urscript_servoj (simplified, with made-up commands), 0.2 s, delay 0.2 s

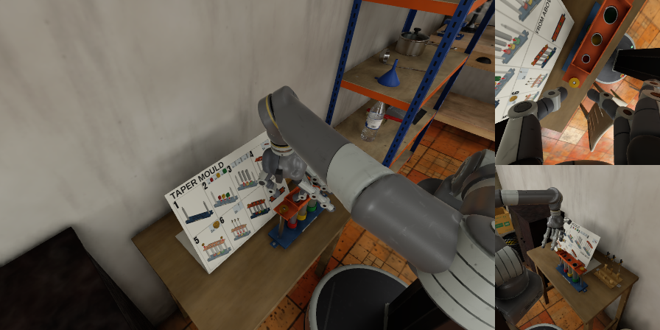R joints -74 70 -95 117 29 105 98, 482 75 249, -10 -8 -99, -99 -10 11, 36, tips 0 -31 176, 30 118 163, 0 28 178, -30 124 157. Torso joints 818. Base. Camera 380 552 822, 30 -65 -69, -91 -41 -1
servoj([-1.2910, 1.2220, -1.6640, 2.0387, 0.5083, 1.8374, 1.7148])
rq_move(195)
set_thumb([0.000, -0.031, 0.176])
set_index([0.030, 0.118, 0.163])
set_middle([0.000, 0.028, 0.178])
set_ring([-0.030, 0.124, 0.157])
set_torso([0.818])
set_base([0.000, 0.000, 0.0000])

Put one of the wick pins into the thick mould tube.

servoj([-1.2931, 1.2217, -1.6653, 2.0413, 0.5084, 1.8367, 1.7145])
rq_move(194)
set_thumb([0.000, -0.031, 0.175])
set_index([0.030, 0.125, 0.157])
set_ring([-0.030, 0.125, 0.157])
set_base([-0.036, 0.000, 0.0001])
